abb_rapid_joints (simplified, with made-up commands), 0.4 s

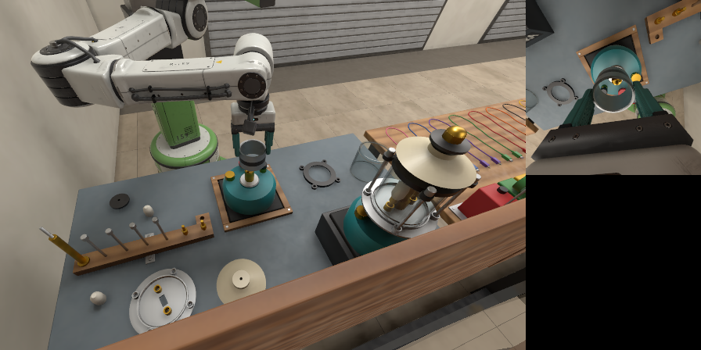R joints 59 88 -85 115 -90 95 82, 714 -9 217, 0 0 -100, -43 -90 0, 68. Torso joints 441. Base. Camera 1107 -257 637, -54 39 -75, 55 83 4
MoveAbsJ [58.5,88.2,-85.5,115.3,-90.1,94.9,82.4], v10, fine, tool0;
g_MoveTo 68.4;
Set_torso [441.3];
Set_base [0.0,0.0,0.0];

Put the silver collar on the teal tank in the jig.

MoveAbsJ [60.0,84.0,-91.6,117.7,-95.9,91.6,83.4], v150, fine, tool0;
g_MoveTo 63.1;
Set_base [0.0,-0.1,0.0];
